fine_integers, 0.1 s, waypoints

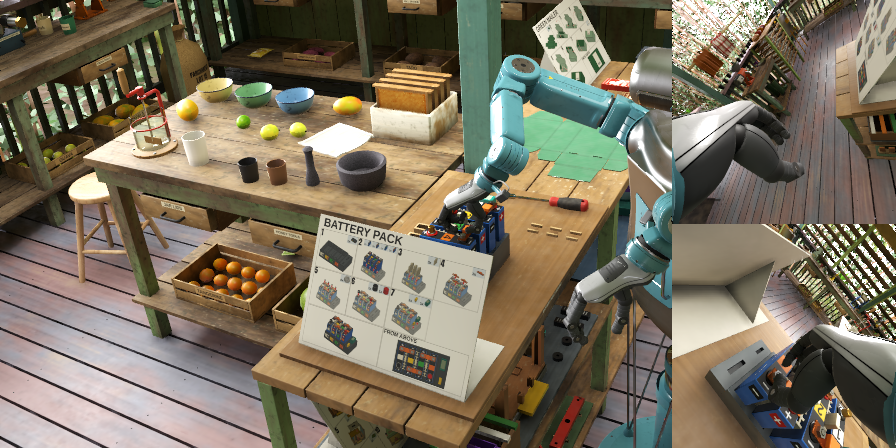R 524 -148 1041, 0 0 -100, 90 -43 0, 7, tips 18 32 107, 18 62 108, 7 44 74. L 449 431 1195, 0 0 -100, -100 -1 0, 43, tips 15 -18 125, 21 -76 126, 5 -76 126. Base. Camera 882 1382 2036, -4 -86 -51, -98 12 -12
52394,-14841,104135,26554,16719,-17,655,1765,3151,10686,1791,6244,10815,667,4369,7376,44898,43116,119546,-22255,22113,-28,4283,1541,-1773,12475,2106,-7554,12565,479,-7560,12586,0,0,0

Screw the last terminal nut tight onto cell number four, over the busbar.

52368,-14897,103052,26424,16964,-28,669,1781,3172,10683,1870,6322,10819,665,4375,7394,44928,43100,119490,-22182,22216,16,4278,1534,-1785,12475,2103,-7559,12563,477,-7564,12582,22,32,-1
